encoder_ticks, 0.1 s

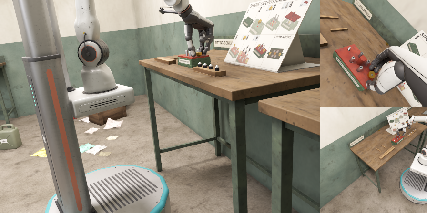R joints 41 -5 122 28 49 -85, 491 -228 932, 1 0 -100, 100 8 1, 39, tips 21 35 177, 34 95 179, 9 95 178, -14 57 93, -31 56 85. Torso joints 400. Base. Camera -375 -1227 1058, 50 82 -28, 83 -55 -11
2517,1996,3437,2370,2602,1081,39,21,35,177,34,95,179,9,95,178,-14,57,93,-31,56,85,400,0,0,2048

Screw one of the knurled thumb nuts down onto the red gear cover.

2521,2004,3431,2374,2616,1061,37,20,36,177,34,96,179,9,95,178,-14,57,93,-30,56,85,400,0,0,2048
